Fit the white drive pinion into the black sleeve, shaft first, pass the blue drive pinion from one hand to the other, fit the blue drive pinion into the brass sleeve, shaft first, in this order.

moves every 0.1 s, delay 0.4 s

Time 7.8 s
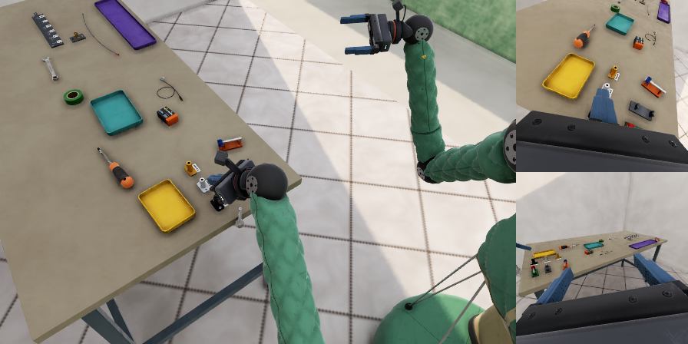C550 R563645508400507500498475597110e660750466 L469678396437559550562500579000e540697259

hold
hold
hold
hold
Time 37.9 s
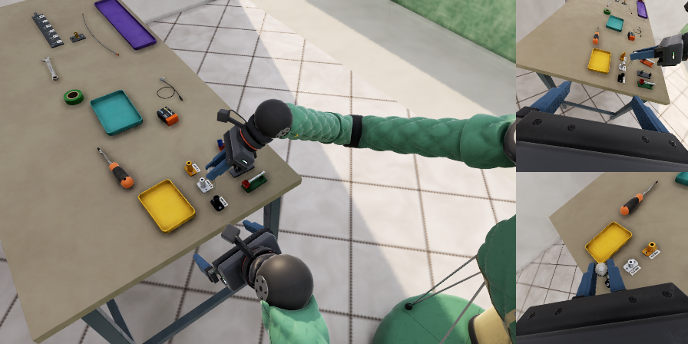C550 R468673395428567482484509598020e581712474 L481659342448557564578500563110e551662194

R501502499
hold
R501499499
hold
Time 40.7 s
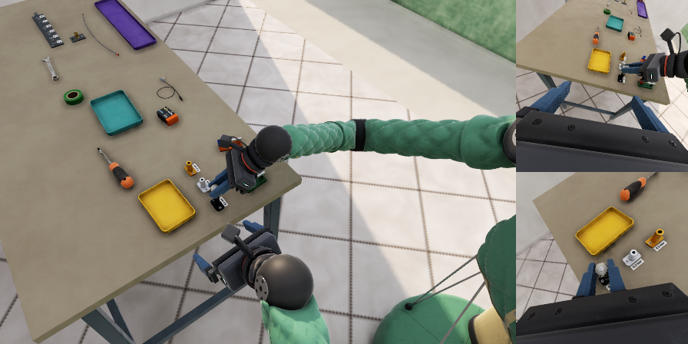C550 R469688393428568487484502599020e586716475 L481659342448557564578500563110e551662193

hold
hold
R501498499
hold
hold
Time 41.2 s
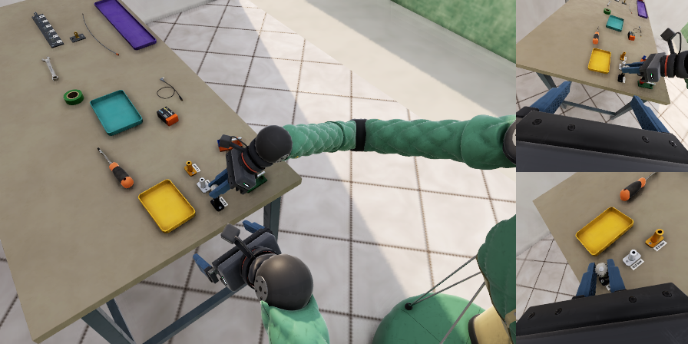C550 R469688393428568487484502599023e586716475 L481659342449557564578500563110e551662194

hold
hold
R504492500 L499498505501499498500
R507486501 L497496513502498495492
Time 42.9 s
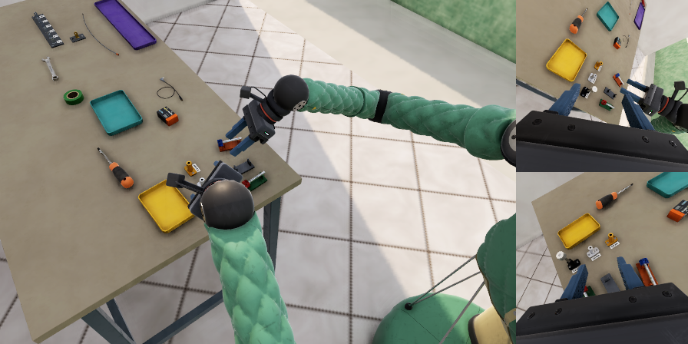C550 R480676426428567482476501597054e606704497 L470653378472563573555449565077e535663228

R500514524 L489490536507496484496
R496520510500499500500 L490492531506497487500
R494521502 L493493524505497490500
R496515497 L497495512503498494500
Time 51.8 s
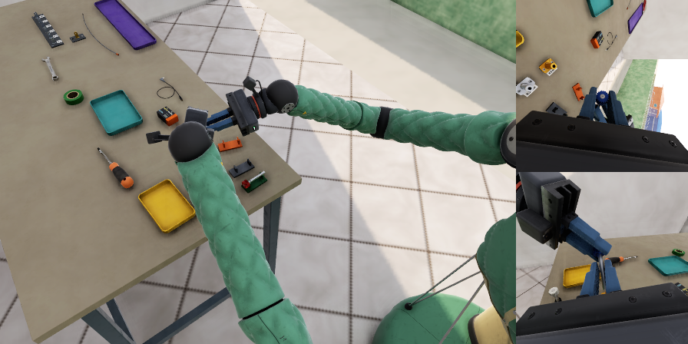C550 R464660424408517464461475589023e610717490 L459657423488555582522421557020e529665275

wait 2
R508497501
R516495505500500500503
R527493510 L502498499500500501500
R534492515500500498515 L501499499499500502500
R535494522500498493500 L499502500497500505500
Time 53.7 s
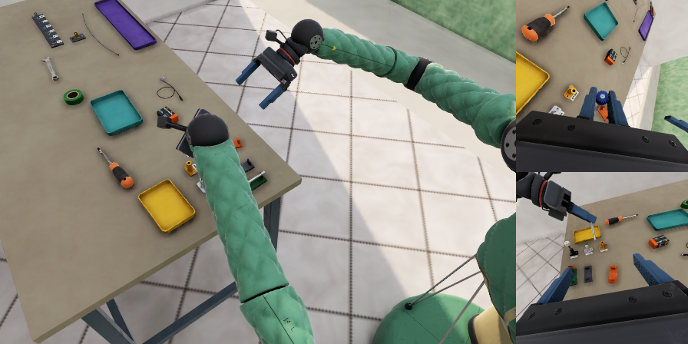C550 R493657455430554453443497582108e638684516 L453666425462565566549454574020e528655276

L493508500490499516500
L495510501492499513500
L497511500494500510500
L499512499496500505500
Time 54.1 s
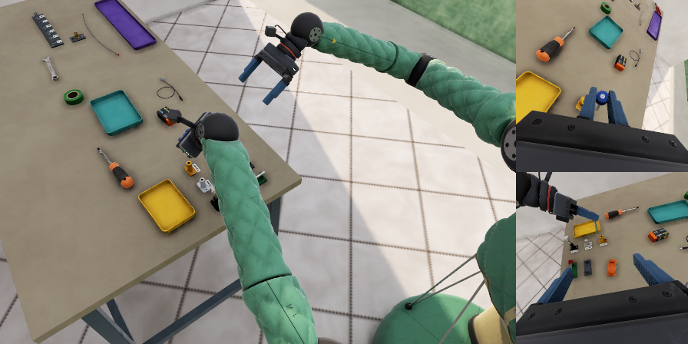C550 R495657457433557453442499582108e639682517 L450670425448564557557477579020e527650278

R501498499 L500510499
L501507500
hold
L502499499
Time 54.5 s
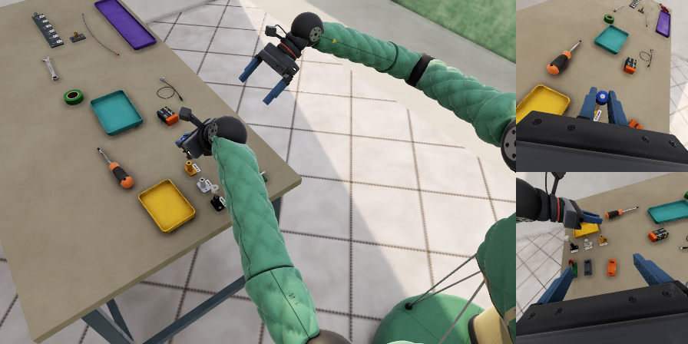C550 R495657457433557453442499581108e639682517 L447675426436559549559498580020e527649280

hold
hold
hold
L501499498501500502500
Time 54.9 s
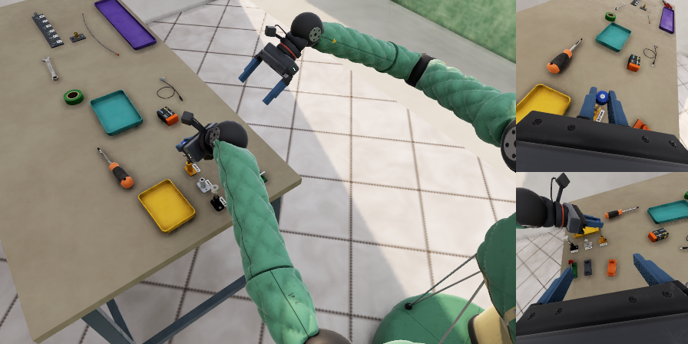C550 R495657457433557453442499582108e639682517 L447678426435559548559500581020e528650281

L501500498501500503500
L501501498
L501499499500500501500
hold
hold
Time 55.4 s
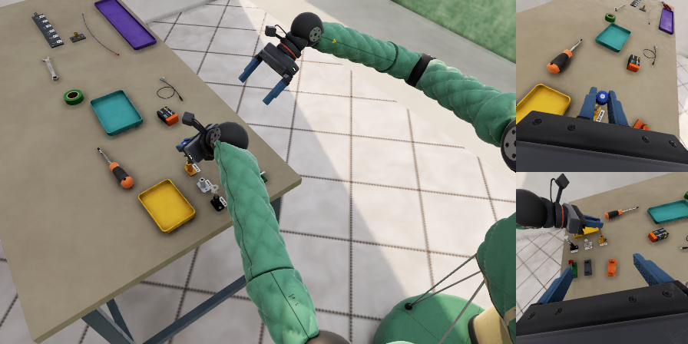C550 R495657457433557453442499582108e639682517 L447679426434558548559501581020e528650281

hold
L501499499
L501501499
L501502499
L501504499
L502507499
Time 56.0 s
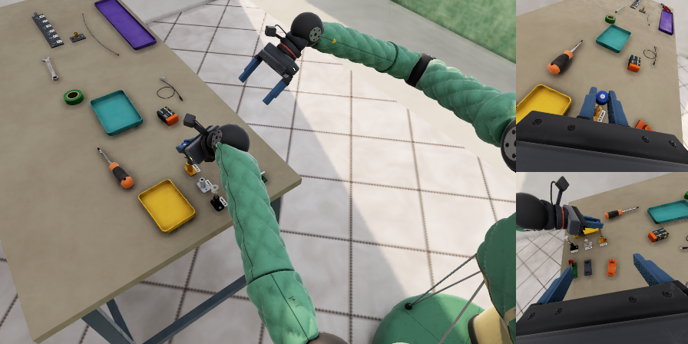C550 R495657457433557453442499582108e639682517 L447679426433557548559501581020e528651280

L501511499
L501512499
L501512499
L501510499
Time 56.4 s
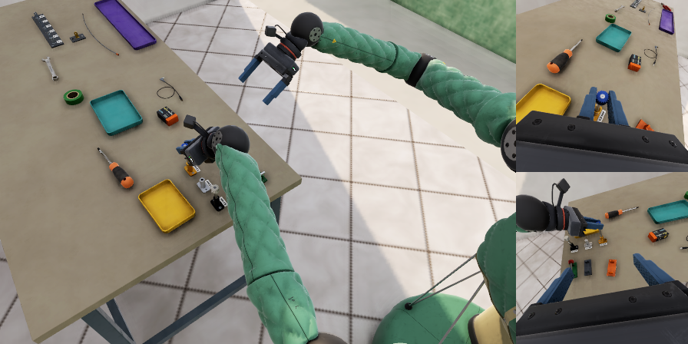C550 R495657457433557453442499582108e639682517 L447681426433557548559501581020e528652280

L501507499
hold
hold
hold
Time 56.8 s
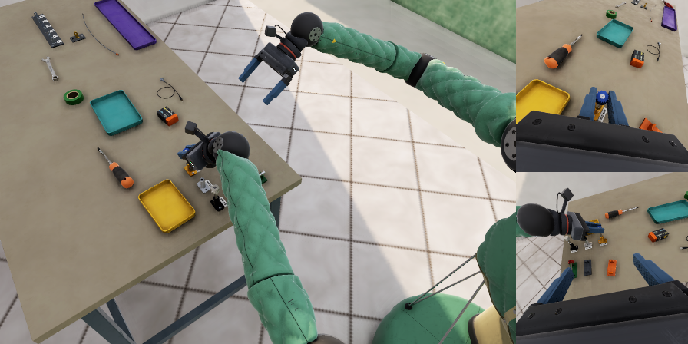C550 R495657457433557453442499582108e639682517 L447686426433557548559501581020e528655280

L501501499
L501500499499500499535
hold
L501499499
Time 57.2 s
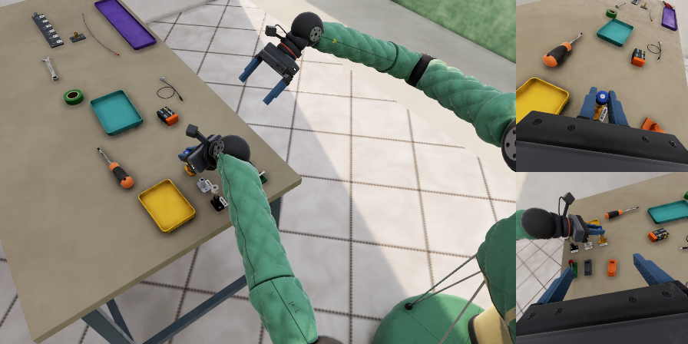C550 R495657457433557453442499582108e639682517 L447687426433556548559501581020e528657280

hold
L502496499
L504493497
L507487495500500500503e500496500
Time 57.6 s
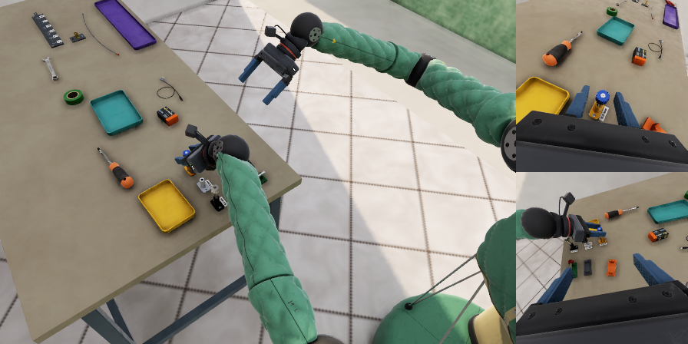C550 R495657457433557453442499582108e639682517 L446688426434557548559501581055e528657281

L512478491e499490493
L517470488500500501522e498486489
L520463484
L523459483500500500523
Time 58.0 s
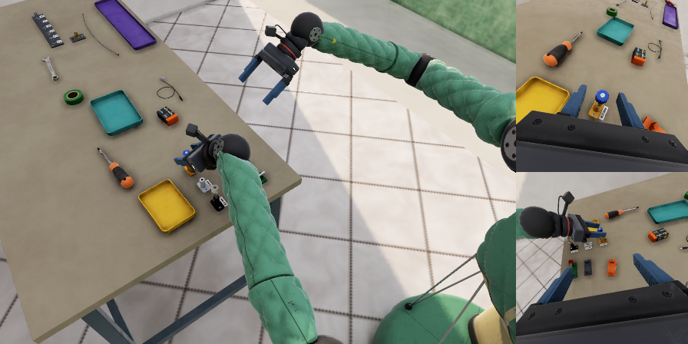C550 R495657457433557453442499582108e639682517 L447687425434557548559501581055e528656280

L524457482
L524459483500500499512
L518467486e500484489
L513477491
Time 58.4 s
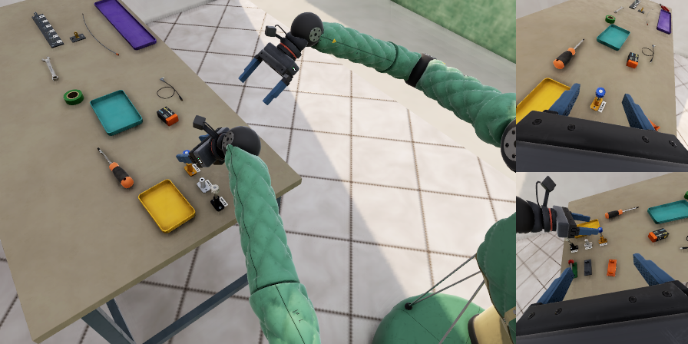C550 R495657457433557453442499581108e639682517 L453677421433557548559502581077e527650274

L507488495
hold
hold
hold
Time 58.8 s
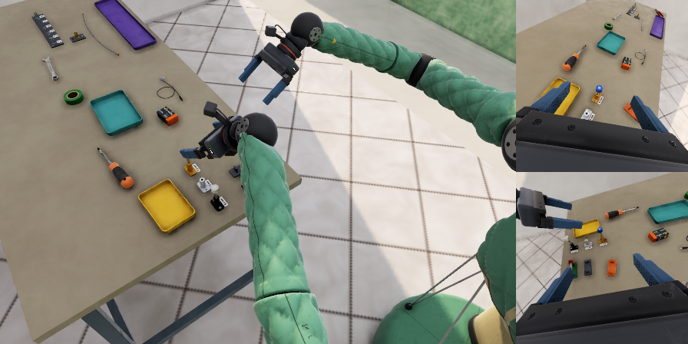C550 R495657457433557453442499582108e639682516 L462660414433557548559501581110e527642265

hold
hold
hold
hold
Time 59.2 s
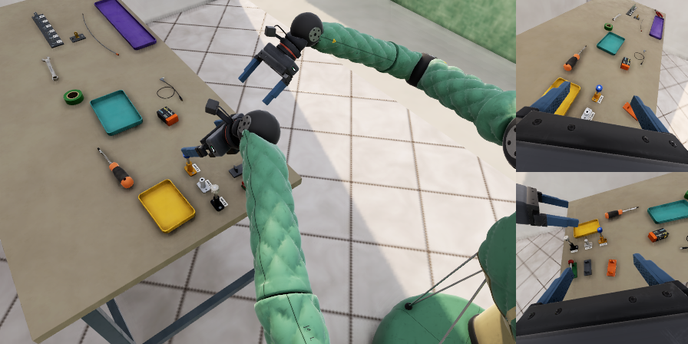C550 R495657457433557453442499581108e639681516 L463659414433557548559501581110e527640264

hold
hold
hold
hold
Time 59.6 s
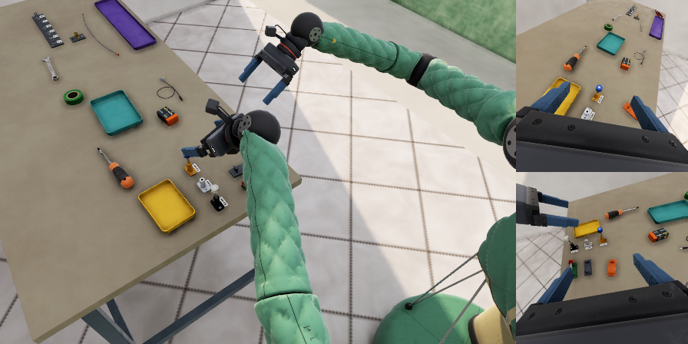C550 R495657457433557453442499581108e639681516 L463658414433557548559501581110e527640264

hold
hold
hold
hold
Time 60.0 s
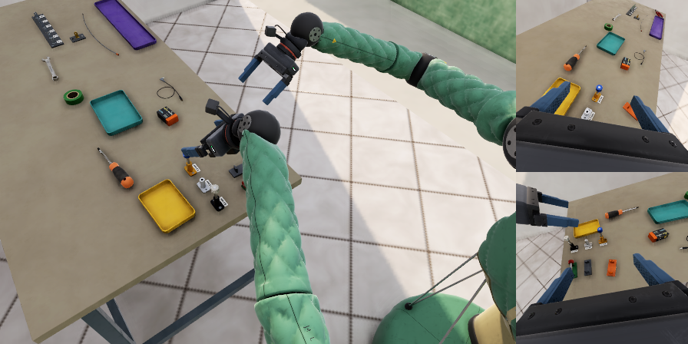C550 R495657457433557453442499581108e639681516 L463659414433557548559501581110e527640264

done
